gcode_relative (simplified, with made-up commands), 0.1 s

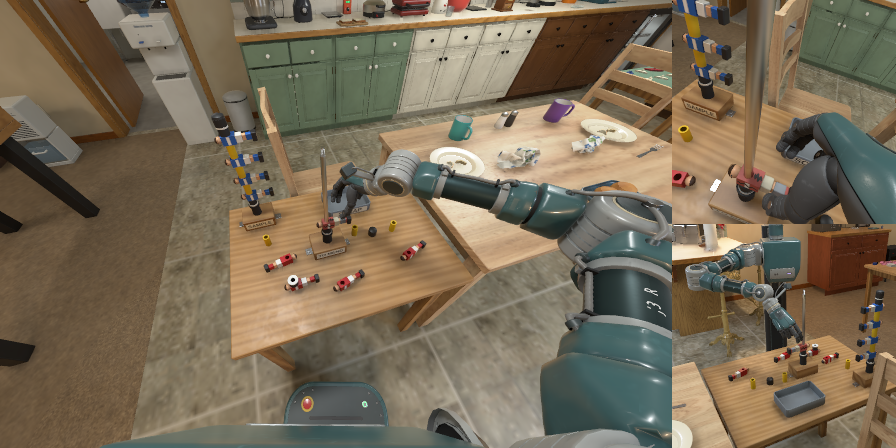R 562 -10 190, -12 38 -92, 96 29 -1, 50, tips 15 14 125, 24 79 125, 6 79 126, -10 40 66, -21 39 59. Base. Head 0 51. Camera 130 -3 653, 62 1 -78, 1 -100 0

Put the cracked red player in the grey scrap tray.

G91 G1 X-1.1 Y4.9 Z-8.4 A0.0 B0.0 C0.0 S43.8
M100 (thumb) -0.1 5.7 0.0
M100 (index) 0.1 -4.6 0.0
M100 (middle) 0.0 -6.1 0.0
